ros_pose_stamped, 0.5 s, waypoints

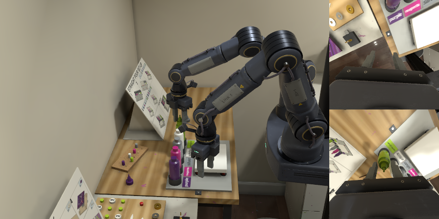R 544 -22 133, 0 0 -100, -86 51 0, 39. L 382 311 143, 0 0 -100, -39 -92 0, 52. Base. Camera 226 1345 951, 24 -85 -48, -97 -24 -6
right_pose: {position: {x: 0.5437, y: -0.0220, z: 0.1331}, orientation: {x: 0.496, y: -0.868, z: 0.001, w: 0.002}}
right_gripper: {position: 0.0388}
left_pose: {position: {x: 0.3820, y: 0.3106, z: 0.1428}, orientation: {x: -0.980, y: 0.198, z: 0.000, w: 0.001}}
left_gripper: {position: 0.0524}
base: {forward: 0.0000, left: 0.0000, turn_left: 0.000}

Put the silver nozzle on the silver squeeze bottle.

right_pose: {position: {x: 0.5460, y: -0.0563, z: 0.1748}, orientation: {x: 0.663, y: -0.748, z: -0.002, w: 0.003}}
right_gripper: {position: 0.0418}
left_pose: {position: {x: 0.3818, y: 0.3107, z: 0.1427}, orientation: {x: -0.980, y: 0.198, z: 0.000, w: 0.002}}
base: {forward: 0.0001, left: 0.0000, turn_left: 0.000}
